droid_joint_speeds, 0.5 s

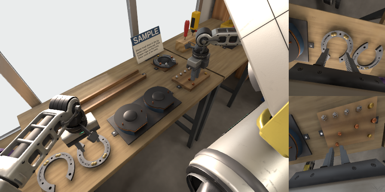R joints 88 59 -93 102 -92 86 -144, 445 -284 73, 0 0 -100, 12 -99 0, 19. L joints 89 63 -95 108 -92 84 50, 417 289 64, -1 0 -100, -8 100 0, 50. Torso joints 405. Base. Camera 62 246 582, 60 -35 -72, -56 -83 -6

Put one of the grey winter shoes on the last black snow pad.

[0.00, 0.00, 0.00, 0.00, 0.00, 0.00, 0.00, 0.82, -0.06, -0.01, -0.02, -0.02, -0.04, -0.06, 0.02, 0.55, 0.000, 0.000, 0.000, 0.000]
